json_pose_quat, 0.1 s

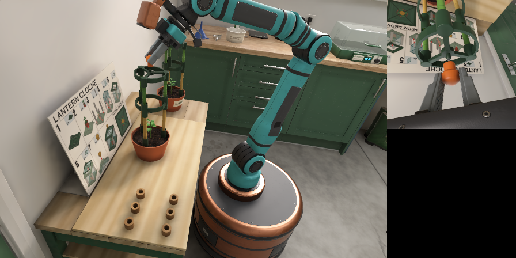R 502 274 398, 55 34 -77, -53 85 0, 25. Camera 282 994 675, 7 -81 -58, -98 -15 10
{"arm": {"position": [0.502, 0.274, 0.398], "rotation": [0.330, -0.261, 0.903, 0.093], "gripper": 0.025}}

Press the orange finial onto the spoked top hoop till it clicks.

{"arm": {"position": [0.502, 0.275, 0.397], "rotation": [0.330, -0.258, 0.903, 0.094], "gripper": 0.000}}
